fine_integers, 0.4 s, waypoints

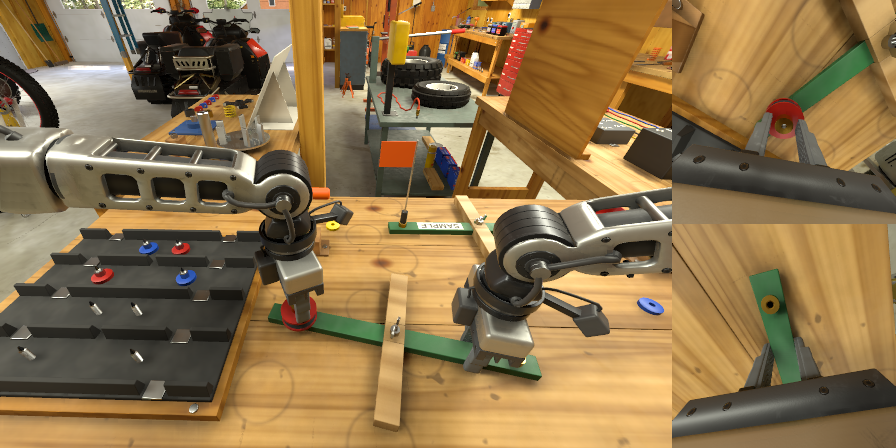R 347 -185 15, 0 0 -100, -98 20 0, 30. L 398 71 47, 0 0 -100, -90 -44 0, 34. Base. Camera 127 3 412, 79 3 -61, 3 -100 0
34749,-18478,1494,19923,-24289,93,2966,39843,7112,4670,26652,-16584,-16,3363,0,0,0

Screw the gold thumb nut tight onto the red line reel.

34773,-18471,1513,19920,-24295,91,2548,39853,7115,4739,28260,-13665,-11,3365,-3,-4,-1
